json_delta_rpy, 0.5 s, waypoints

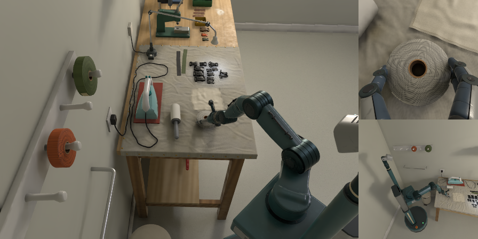R 626 -219 26, 65 -17 -74, -26 -97 0, 92, tips 0 -54 123, 10 52 124, -10 53 124. Camera -14 608 1217, 47 -46 -76, -69 -72 1

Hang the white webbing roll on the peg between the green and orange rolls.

{"arm": {"position": {"x": -0.7, "y": 0.0, "z": 53.9}, "grip": 0.73, "thumb": {"thumb_x": 0.0, "thumb_y": 29.3, "thumb_z": 0.0}, "index": {"index_x": 0.0, "index_y": -23.9, "index_z": 0.9}, "middle": {"middle_x": 0.0, "middle_y": -25.0, "middle_z": 1.0}}}
